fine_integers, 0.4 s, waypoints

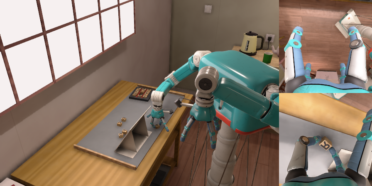R 317 -303 31, 0 0 -100, 97 24 0, 33, tips 0 -23 124, 99 0 106, 0 23 123, -98 0 106. L 464 319 461, 0 0 -100, 0 -100 0, 126, tips 0 73 123, 73 0 123, 0 -73 123, -73 0 123. Base. Camera 941 907 1043, -33 -80 -49, -92 39 -2
31655,-30325,3090,-19296,-24727,-19,3273,0,-2319,12357,9851,0,10633,0,2295,12334,-9824,0,10633,46416,31856,46112,31397,9,-23,12610,0,7273,12311,7280,0,12308,0,-7278,12309,-7280,0,12308,0,0,0

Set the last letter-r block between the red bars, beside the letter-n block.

31682,-30287,3108,-19298,-24728,-24,2175,0,-1819,12357,9802,0,10675,0,1695,12334,-9794,0,10673,46399,31851,46118,31397,9,-31,12610,0,7273,12311,7281,0,12308,0,-7278,12309,-7280,0,12308,-3,-2,1
